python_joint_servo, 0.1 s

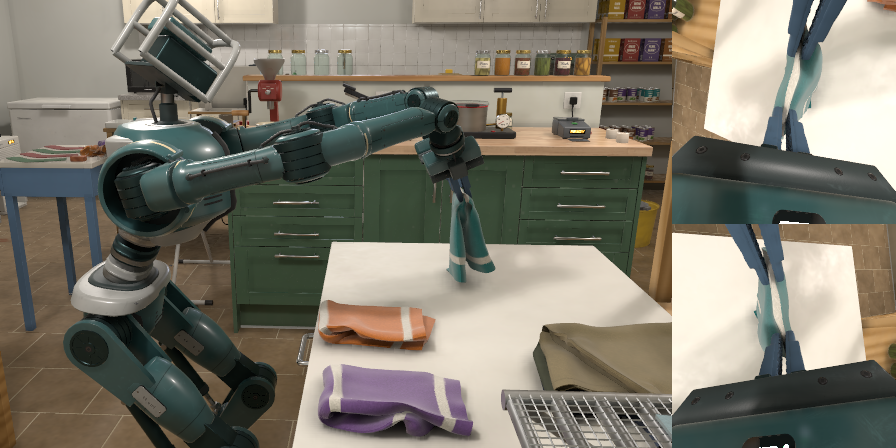R joints 105 12 -93 48 -72 68 -61, 665 -26 1007, 34 41 -85, 92 4 39, 7. L joints 103 16 -86 55 95 -74 -52, 663 64 1009, 38 -30 -87, -92 -3 -40, 7. Torso joints 278. Base. Camera 459 -1314 1312, -5 96 -28, 100 5 0
right.servo_j([1.825, 0.209, -1.620, 0.844, -1.249, 1.194, -1.070])
right.gripper.move(0.007)
left.servo_j([1.793, 0.283, -1.507, 0.955, 1.658, -1.289, -0.916])
left.gripper.move(0.007)
torso.move(0.278)
base.move(0.000, 0.000, 0.000)

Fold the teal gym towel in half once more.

right.servo_j([1.816, 0.240, -1.629, 0.912, -1.264, 1.160, -1.037])
right.gripper.move(0.005)
left.servo_j([1.780, 0.311, -1.513, 1.020, 1.638, -1.265, -0.880])
left.gripper.move(0.005)
